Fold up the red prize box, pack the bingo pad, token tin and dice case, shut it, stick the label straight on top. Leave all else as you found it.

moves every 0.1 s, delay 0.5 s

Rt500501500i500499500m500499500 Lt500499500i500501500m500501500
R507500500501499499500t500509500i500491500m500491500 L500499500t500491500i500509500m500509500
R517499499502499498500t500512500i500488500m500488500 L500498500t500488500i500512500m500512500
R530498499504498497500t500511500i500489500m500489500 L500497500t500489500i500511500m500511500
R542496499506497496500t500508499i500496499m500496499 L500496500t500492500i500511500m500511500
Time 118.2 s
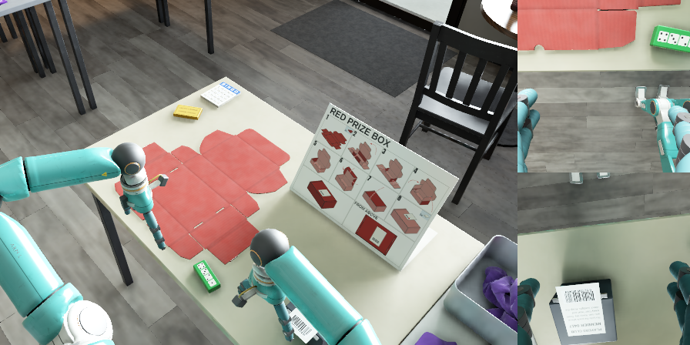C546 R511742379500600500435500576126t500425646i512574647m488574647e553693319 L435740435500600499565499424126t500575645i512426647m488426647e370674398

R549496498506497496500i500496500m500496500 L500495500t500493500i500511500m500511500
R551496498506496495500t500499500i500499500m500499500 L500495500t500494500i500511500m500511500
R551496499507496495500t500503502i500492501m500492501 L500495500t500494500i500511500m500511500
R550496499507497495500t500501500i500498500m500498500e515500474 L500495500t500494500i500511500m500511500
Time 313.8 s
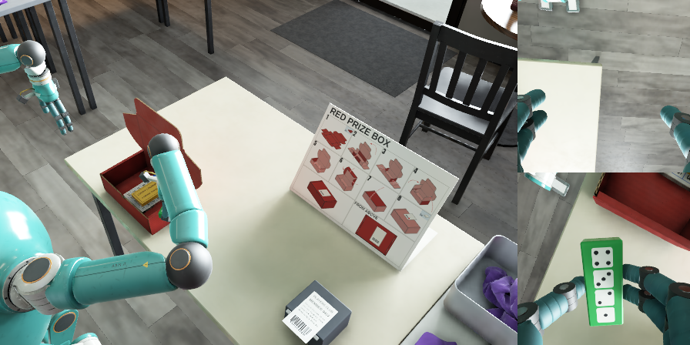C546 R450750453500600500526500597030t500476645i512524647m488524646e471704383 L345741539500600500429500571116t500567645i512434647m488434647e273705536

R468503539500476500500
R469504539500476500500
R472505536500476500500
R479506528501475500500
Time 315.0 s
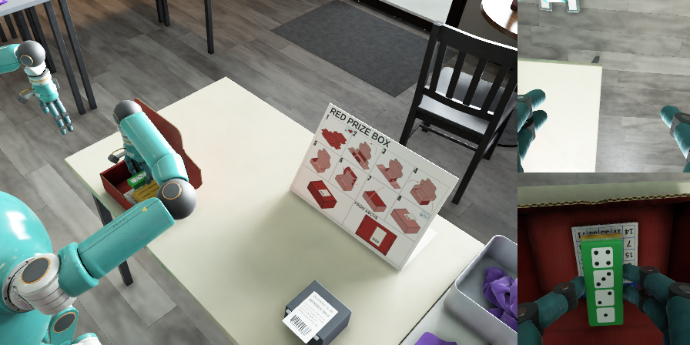C546 R420760494500600500428500570030t500476645i512524647m488524646e458708431 L345741539500600500429500571116t500567645i512434647m488434647e273705536

hold
hold
R500501500t500513496i500489497m500489497 Lt500496500i500504500m500504500
Rt500504499i500496499m500496499 Lt500488500i500512500m500512500
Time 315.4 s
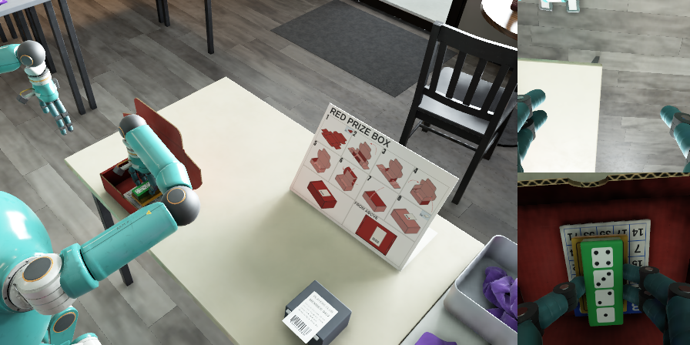C546 R420769494500600500428500570030t500476645i512524647m488524646e459715431 L345741539500600500429500571116t500567645i512434647m488434647e273705536

R500500500t500499500i500501500m500501500 Lt500488500i500512500m500512500
Rt500498500i500502500m500502500 Lt500491500i500512500m500512500
Rt500497500i500504500m500504500 Lt500495500i500512500m500512500
Rt500497500i500505500m500504500 Lt500496500i500512500m500512500
Rt500491500i500510500m500508500 Lt500495500i500512500m500512500
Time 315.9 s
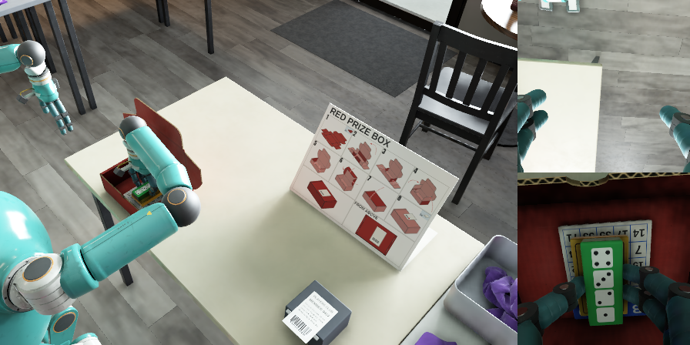C546 R420771494500600500428500570031t500476645i512524647m488524646e459716431 L345741539500600500429500571112t500565645i512436647m488436647e273705536

Rt500493500i500511500 Lt500493500i500512500m500512500
Ri500507500 Lt500491500i500512500m500512500
Ri500502500 Lt500491500i500512500m500512500
Ri500499500 Lt500491500i500512500m500512500
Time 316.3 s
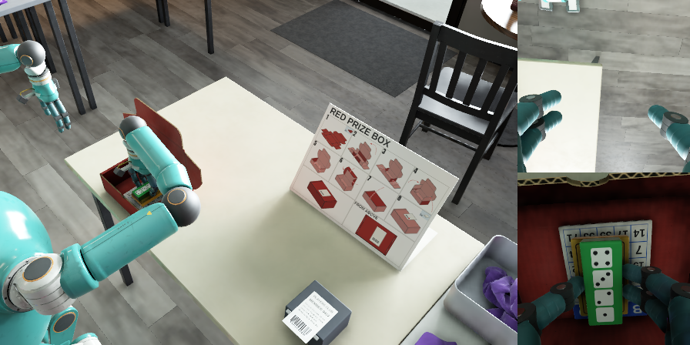C546 R420771494500600500428500570036t500473646i512526647m488526647e459716431 L345741539500600500429500571085t500554645i512452647m488451647e273705536

Lt500489500i500505500m500505500
Lt500488500i500505500m500505500
Ri500499500 Lt500488500
Lt500498499i500504499m500504499
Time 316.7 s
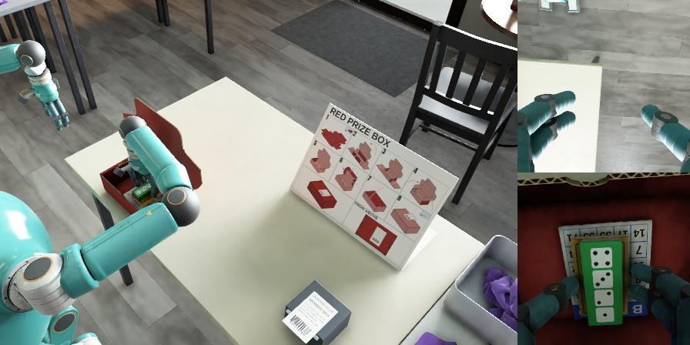C546 R420771494500600500428500570051t500466646i512536647m488533647e459716431 L345741539500600500429500571063t500546645i512466647m488465647e273705536

Lt500490497i500510497m500510497
Lt500498500i500501500m500501500
Lt500489498i500506499m500506499
Lt500500502i500495502m500496502
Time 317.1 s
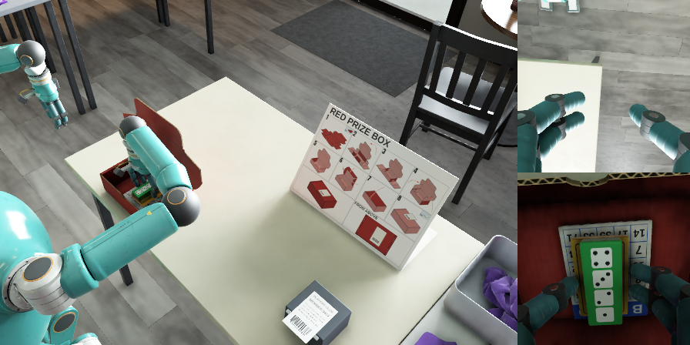C546 R420771494500600500428500570051t500465646i512535647m488534647e459716431 L345741539500600500429500571042t500533645i512474647m488474647e273705536

R500499500 Li500496501m500496501
R500495500
R500480500
R499464499 Lm500499500
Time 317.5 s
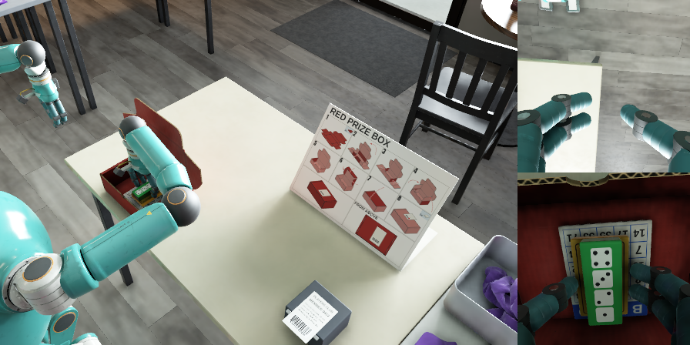C546 R420771494500600500428500570051t500465646i512534647m488534647e459716431 L345741539500600500429500571028t500526644i512480645m488480645e273705536

R494453494
R491452487e496473494
R498462474e504477482
R509475461e514485467
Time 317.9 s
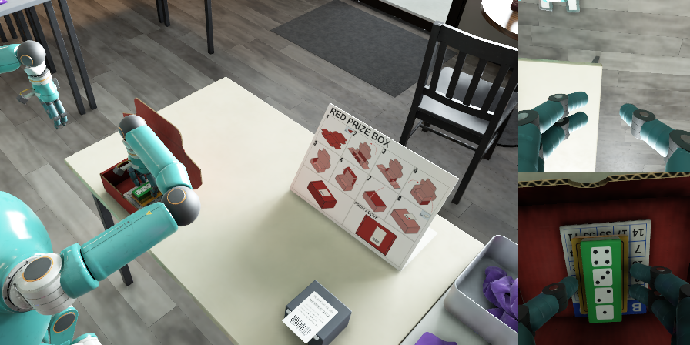C546 R420769494500600500428500570051t500465646i512534647m488534647e459715431 L345741539500600500429500571032t500525646i512476647m488476647e273705536

R520486454
R526491453
R529494454
R531495455
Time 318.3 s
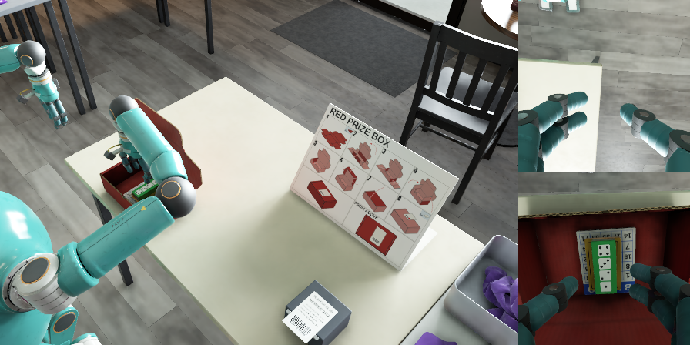C546 R418750490500600500428500570051t500465646i512534647m488534647e458706430 L345741539500600500429500571033t500525646i512476647m488476647e273705536

R532496455e510501446
R532497456e506501445
R532498456e502502445
R532498456499501500500
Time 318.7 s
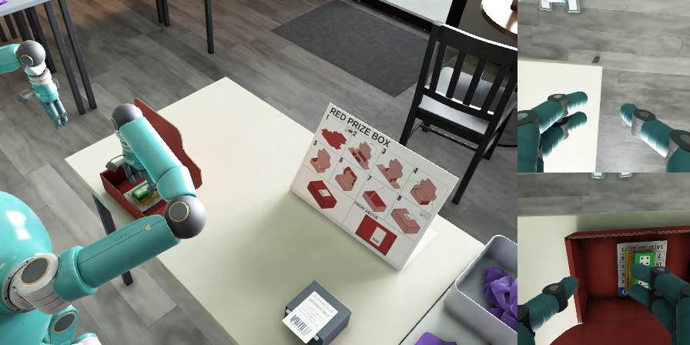C546 R427744471500600501428500570051t500465646i512534647m488534647e465702413 L345741539500600500429500571033t500525646i512476647m488475647e273705536

R532498455
R533499456
R533499456
R532499457
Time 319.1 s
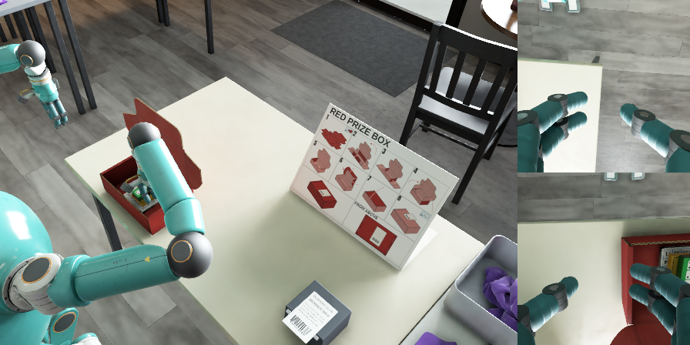C546 R441742452500600501428499570051t500465646i512534647m488534647e471703389 L345741539500600500429500571033t500525646i512476647m488475647e273705536

R525499465
R518500476
R510500488
hold
